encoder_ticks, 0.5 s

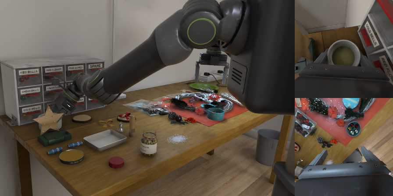R joints 64 -22 56 -3 -116 30, 595 80 195, 0 0 -100, 0 -100 0, 110. L joints 24 47 46 2 -85 -83, 417 745 25, -31 59 -74, 89 46 0, 89. Torso joints 691. Camera -552 352 440, 96 0 -29, 2 -100 6
2774,1802,2682,2011,728,2394,110,2323,2586,2571,2069,1079,1100,89,691

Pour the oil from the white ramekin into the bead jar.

2773,1802,2683,2011,727,2394,110,2317,2587,2583,2072,1072,1100,79,691
